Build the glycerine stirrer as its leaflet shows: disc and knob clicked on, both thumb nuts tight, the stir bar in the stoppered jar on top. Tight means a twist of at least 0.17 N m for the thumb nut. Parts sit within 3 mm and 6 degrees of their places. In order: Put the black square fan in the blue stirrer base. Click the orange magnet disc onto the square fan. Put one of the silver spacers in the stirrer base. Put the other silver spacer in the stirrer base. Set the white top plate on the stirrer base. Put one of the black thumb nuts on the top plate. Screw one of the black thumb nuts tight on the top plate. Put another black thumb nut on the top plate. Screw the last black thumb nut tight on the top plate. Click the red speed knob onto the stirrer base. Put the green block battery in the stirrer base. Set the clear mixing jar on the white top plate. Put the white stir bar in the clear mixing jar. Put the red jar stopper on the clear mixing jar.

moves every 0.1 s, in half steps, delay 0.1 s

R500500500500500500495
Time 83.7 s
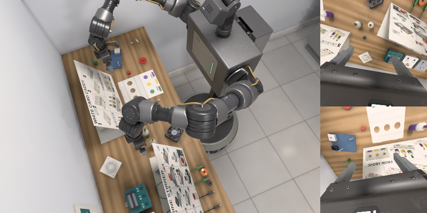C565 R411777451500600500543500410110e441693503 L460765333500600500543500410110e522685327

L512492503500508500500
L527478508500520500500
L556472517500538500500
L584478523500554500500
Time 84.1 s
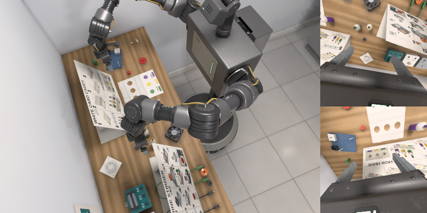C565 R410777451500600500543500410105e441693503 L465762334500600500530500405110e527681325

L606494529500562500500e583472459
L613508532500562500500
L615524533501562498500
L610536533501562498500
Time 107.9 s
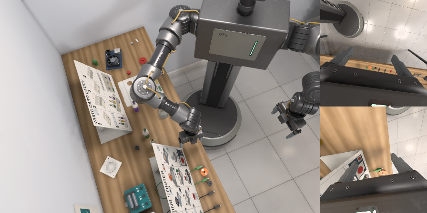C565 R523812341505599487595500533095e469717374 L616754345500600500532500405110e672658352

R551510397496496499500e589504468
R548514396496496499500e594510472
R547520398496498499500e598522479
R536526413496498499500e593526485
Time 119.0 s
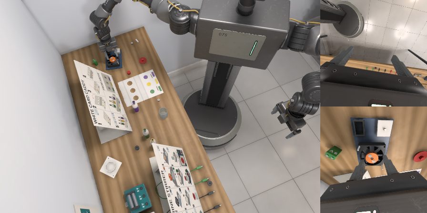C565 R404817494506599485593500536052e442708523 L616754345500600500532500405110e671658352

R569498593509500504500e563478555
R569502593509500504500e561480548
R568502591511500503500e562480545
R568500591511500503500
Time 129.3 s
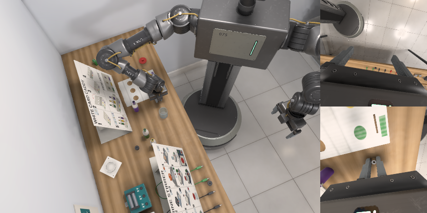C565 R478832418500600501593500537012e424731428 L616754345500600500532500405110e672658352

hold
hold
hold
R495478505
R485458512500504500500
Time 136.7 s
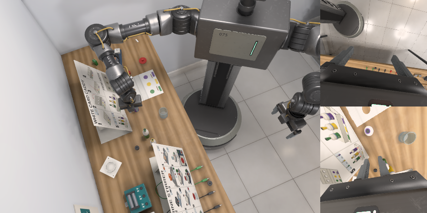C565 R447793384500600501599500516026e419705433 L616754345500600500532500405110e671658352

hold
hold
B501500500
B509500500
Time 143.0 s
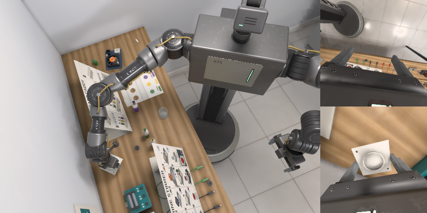C565 R417817322499600500592501461091e420717378 L607754311500600500532500405110e662658318

R560430568499490498500
R560436575499488498500
R556444582501488498500
R550448590501488498500e475472567 Le500502500
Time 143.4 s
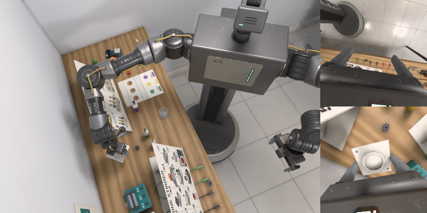C565 R428805334499600498594500467091e414712389 L607754311500600500532500405110e662658318

R541456597501490498500e478464572
R533462603501490498500e479470581
R520472611502490499500
R509480614502490499500
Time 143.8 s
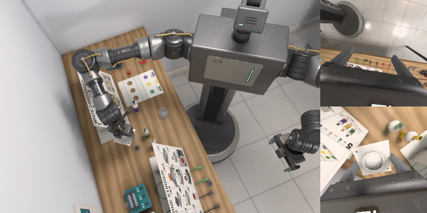C565 R437795356500600498597499475091e408706409 L607754311500600500532500405110e662658317

R496488615502492499500
R488494615501492498500
R482500615502492499500
R479504612502494499500
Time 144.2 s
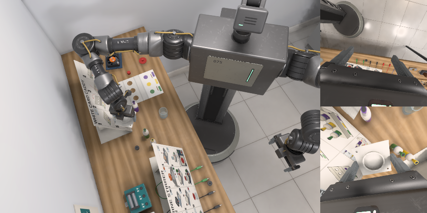C565 R436792376500600498598499480091e407707427 L607754311500600500532500405110e662658318

R475506613502494499500
R473508611502492499500
R472510609500492500500e543496627
R473512611501492502500e549470619 Le500498500
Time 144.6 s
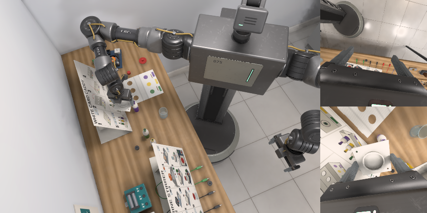C565 R431794402501600499599499486091e415711461 L607754311500600500532500405110e662658317

R470512610502492501500e553448610
R468512610502492501500e558446598
R468512609501492502500e565458592
R468512609501492502500e570480589
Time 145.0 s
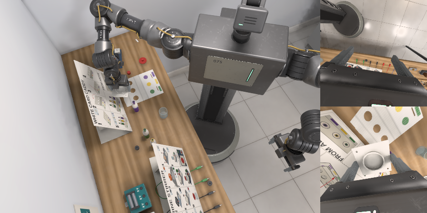C565 R425796424500600500600500492091e427701481 L607754311500600500532500405110e662658317

R468514609500492500500
R467514607500492500500
R466516609501492502500
R465516607501490502500
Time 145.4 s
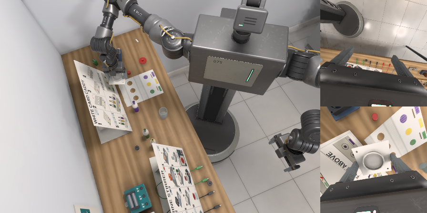C565 R419799443500600500600500497091e437699493 L607754311500600500532500405110e662658318

R465518607502490499500e549498541
R465520605502492499500e537506529
R462522604501492502500e529506521
R460526604501492502500e521508515
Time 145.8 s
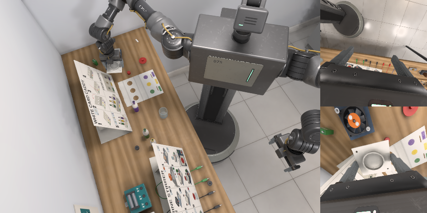C565 R411803468500600500600500504091e448699502 L607754311500600500532500405110e662658318

R463530599501492502500e510514508
R465536591502492499500e498522501
R475540567502494499500
R484538540501496502500
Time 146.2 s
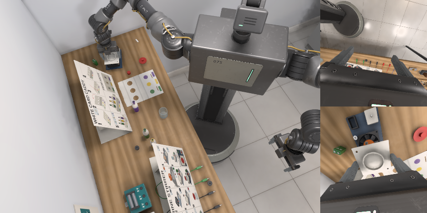C565 R404809486500600500600500509091e449702503 L607754311500600500532500405110e662658318

R492526517501498502500
hold
hold
hold
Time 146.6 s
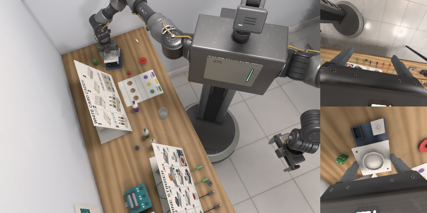C565 R402815491500600501599500511091e448706502 L606754311500600500532500405110e662658318

hold
hold
R502514499
R502526499
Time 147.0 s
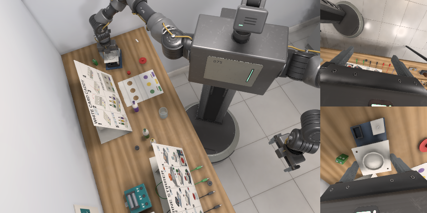C565 R402815491500600501599500511091e448705502 L607754311500600500532500405110e662658318

R501530498
R500524500500500500500
R500516500
hold
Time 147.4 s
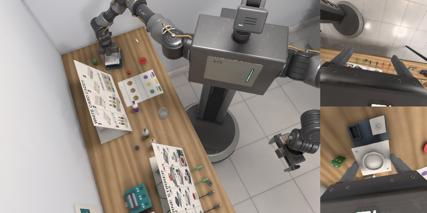C565 R402821491500600500599500511091e447709502 L607754311500600500532500405110e662658318

hold
R500500500499500498514
hold
hold
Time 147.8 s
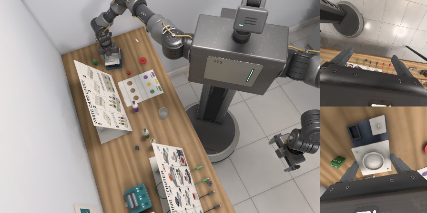C565 R402821491501600500599499511097e447710501 L607754311500600500532500405110e662658318

hold
R501496498
R504476491501498502500
R506458478
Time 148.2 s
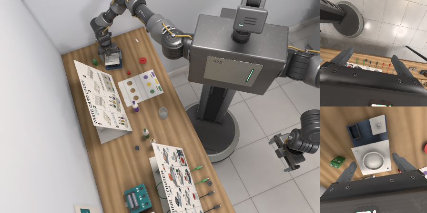C565 R402820490501600500599499511105e447710501 L607754311500600500532500405110e662658318

R516454444498494501500
R525462410498492501500
R529472388500490500500
R533478385500488500500e476498482
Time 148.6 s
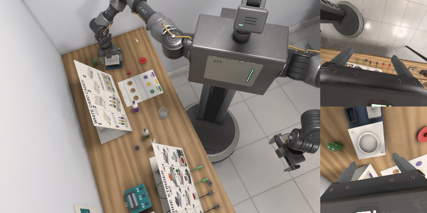C565 R407811475499600500599501516105e447703501 L607754311500600500532500405110e662658318

R535482385499488498500
R535484385498488499500
R537486386499488498500
R540486389500488500500e447510450
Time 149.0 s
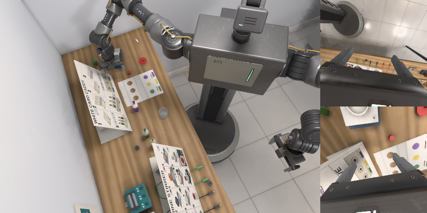C565 R413808454500600500597500524105e441703497 L607754311500600500532500405110e662658318

R541484387499486498500e442514441
R544484390499486498500
R547484392501486498500
R549484393501486498500
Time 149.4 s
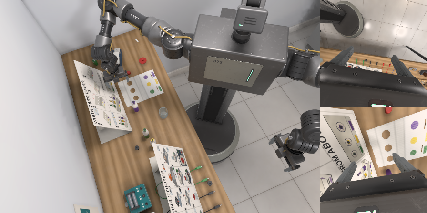C565 R422805429500600500594500534105e426705481 L607754311500600500532500405110e662658318

R553482392501486498500
R554478394501486498500
R557474397501486498500
R557472399499486498500
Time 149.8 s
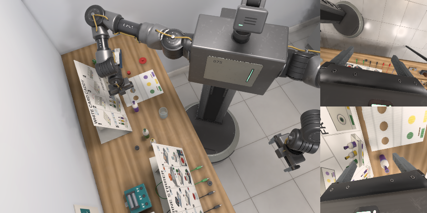C565 R432801410501600501591498542105e416707464 L607754311500600500532500405110e662658318

R558468401500488500500
R556462404500490500500
R558458403500492500500e482500353 Le502500499
R557456405501494502500e492476351 Le502500499
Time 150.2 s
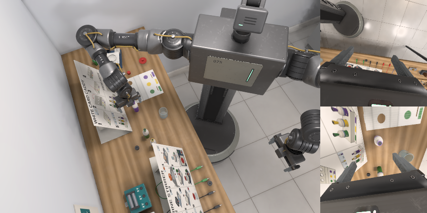C565 R443794390502600501587498549105e408710438 L607754311500600500532500405110e662658318

R556450404499494504500e504454348
R556446410499496504500e517438358
R558444409499498504500e531420363
R556444410499498504500e547404371
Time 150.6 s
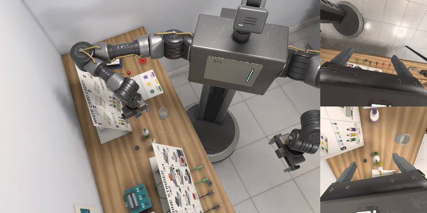C565 R455784370499600501586501552105e409703408 L607754311500600500532500405110e662658318

R557444412497498505500e560394386
R559444411497500505500e573394397
R560448411498500507500e579412402
R563452412498500507500e579436410
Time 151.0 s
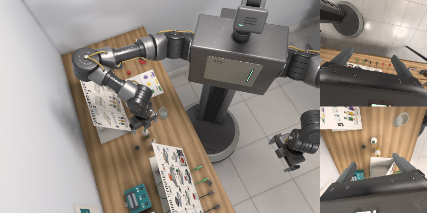C565 R468771350494600499585506552105e424678378 L607754311500600500532500405110e662658318

R567458413497500505500e579454418
R573464411497500503500
R576474413497500503500
R582484413497500503500
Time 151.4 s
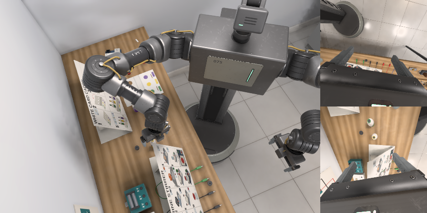C565 R480764334491600498585509552105e437671366 L607754311500600500532500405110e662658318

R585502418
R589516424498498501500e594510428
R591532431e592520433
R591544438499496498500e589532438
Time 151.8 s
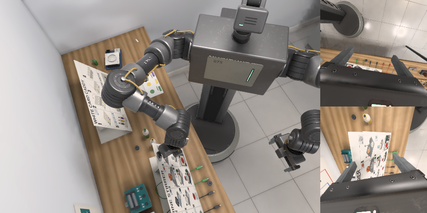C565 R500766316489599497585511552105e460672347 L607754311500600500532500405110e662658318

R588556444499496496500e582548444
R586564449499496496500e578552452
R583574456500496494500
R581580461500496494500
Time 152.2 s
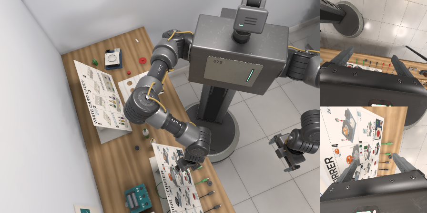C565 R518779305492600498583508555105e477682336 L607754311500600500532500405110e662658318

R577584464500496494500
R576588467500494494500
R571592470500494494500
R566598476500496494500
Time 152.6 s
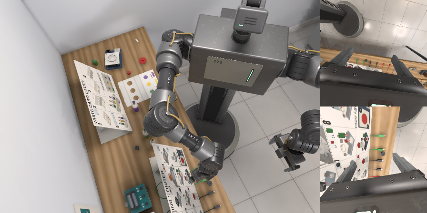C565 R532794299496600499582504557105e488694331 L607754311500600500532500405110e662658318

R559602480500496494500
R549600482501496496500
R532588489
R517566493499498498500
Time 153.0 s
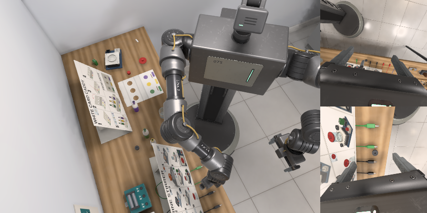C565 R544814295499600501581500559105e502711329 L607754311500600500532500405110e662658318

R503536497
R498514501
hold
hold
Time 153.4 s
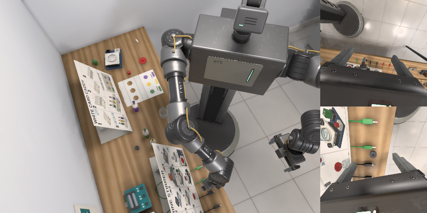C565 R545820294500600500580500560105e507718330 L607754311500600500532500405110e662658318

hold
R499510498500500500460
R499520498500500500460
R498526501500500500460
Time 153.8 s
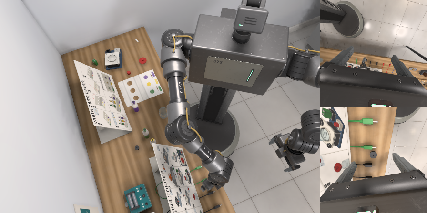C565 R545822294500600500580500560103e507720330 L607754311500600500532500405110e662658318

R498526501500500500460
R498528501500500500460
R498528501498500501466e502530506
R500530500
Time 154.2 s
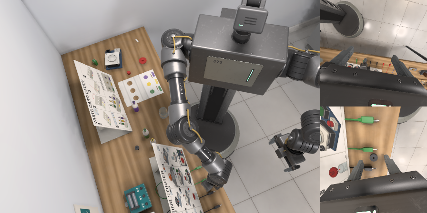C565 R545828294500600500580500560046e508725331 L607754311500600500532500405110e662658318

R500530500
R500520500
hold
hold
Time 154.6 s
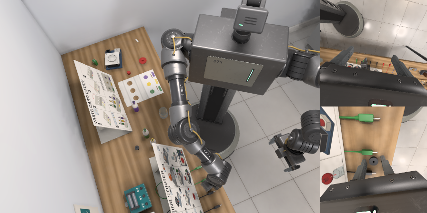C565 R545832294500600500580500560040e509729332 L607754311500600500532500405110e662658318

hold
R500500500500500500460
hold
hold
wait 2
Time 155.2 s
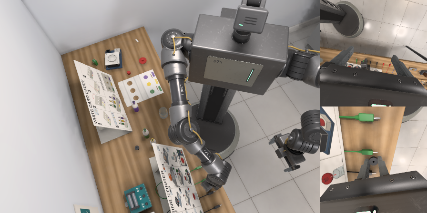C565 R545832294500600500580500560024e509729332 L607754311500600500532500405110e662658318

hold
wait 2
R499478502
R497456511
R485446537
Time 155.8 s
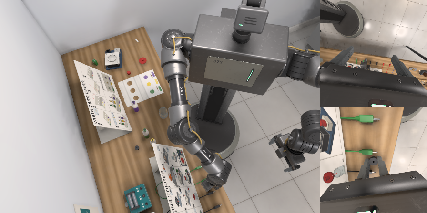C565 R545828295500600499580501560024e507726331 L607754311500600500532500405110e662658318

R475454569
R469462590e418468498
R467468598e424470502
R465470599502502499500e431474505
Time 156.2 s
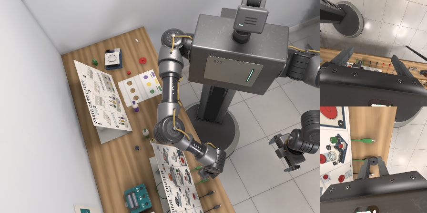C565 R540820308500600499580501560024e495720330 L607754311500600500532500405110e662658318

R465470599
R467470598
R467472598
R467480598
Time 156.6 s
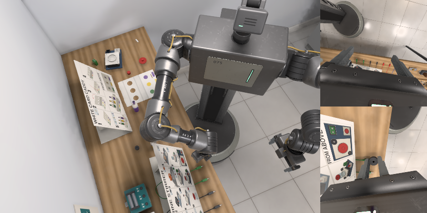C565 R533814331500600499581500559024e479715332 L607754311500600500532500405110e663659318

R468488594
R474494578
R480498555e490498503
R490500530
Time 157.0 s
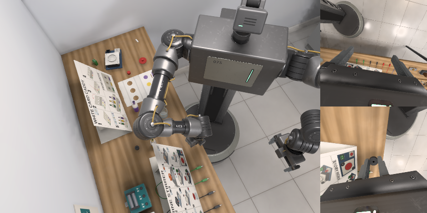C565 R527812346500600499581500559024e475715333 L607754311500600500532500405110e662658318

hold
hold
hold
B500500499
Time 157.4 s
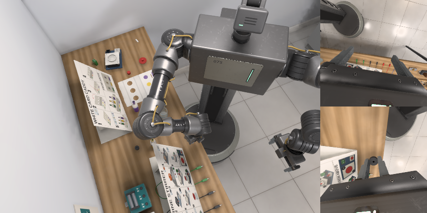C565 R527812348500600500581500559024e475715333 L607754311500600500532500405110e662658318

R500500500 B500500491
B500500475
B500500457
L494500500 B500500443
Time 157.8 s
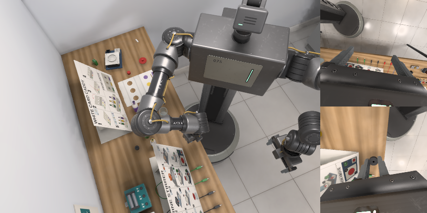C565 R524812350500600500583500555024e472715336 L602754309500600500528500404110e659658315

R494500502 B500500435
L494498500 B500500432
B500500435
B500500443
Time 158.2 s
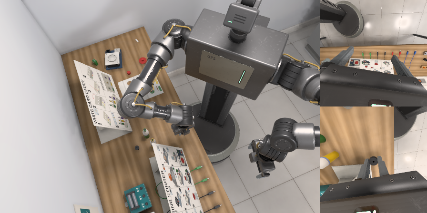C565 R510812360500600500592500539024e458715355 L578754305500600500509500400110e638658300

B500500455
B500500472
R502500499 L504500499 B500500489
R503500498
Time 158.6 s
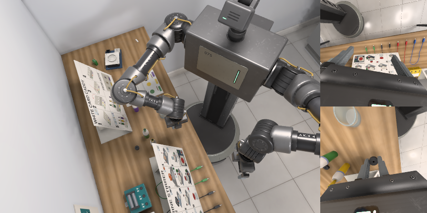C565 R503812367500600500596500528024e449715371 L565754305501600500498500400110e620658292

hold
L503500500
hold
hold
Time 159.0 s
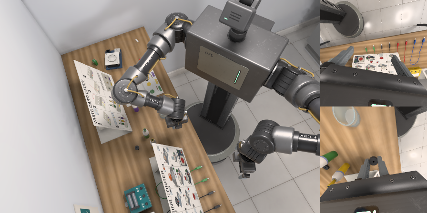C565 R503812367500600500596500528024e449715371 L566754305500600500498500400110e620658292

hold
hold
hold
R483498517500494500500
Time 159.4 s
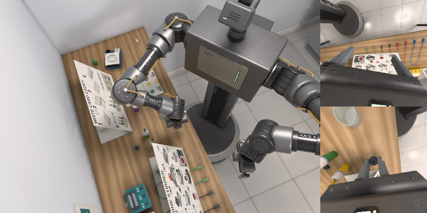C565 R503812367500600500596500528024e449715371 L566754305500600500498500400110e620658292

R462498537500488500500
R440498557500480500500
R429500573502476499500
R422500580502474499500
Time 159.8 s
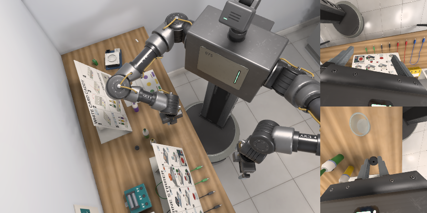C565 R493811377500600500592500540024e439715381 L566754305500600500498500400110e620658292

R420500581502474499500e419498597
R422498583502472499500e420494608
R422498583502472499500
R423498585500474500500
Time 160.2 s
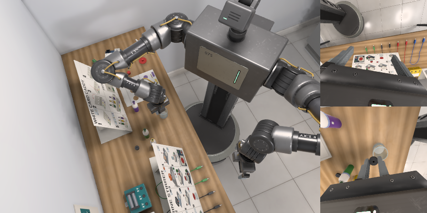C565 R477811394501600501583499556024e422715403 L566754305500600500498500400110e620658292

R422498587500474500500
R425498588502472499500
R428496588503472500500
R428496588501472502500
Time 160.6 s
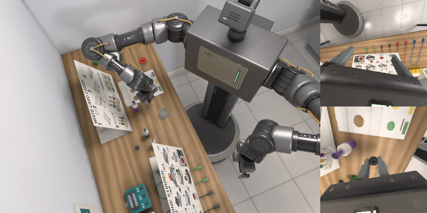C565 R463811409502600501572498569024e413715427 L565754305500600500498500400110e620658292

R431496589500474500500
R433498589500474500500
R434498594498472501500
R435498595500472503500
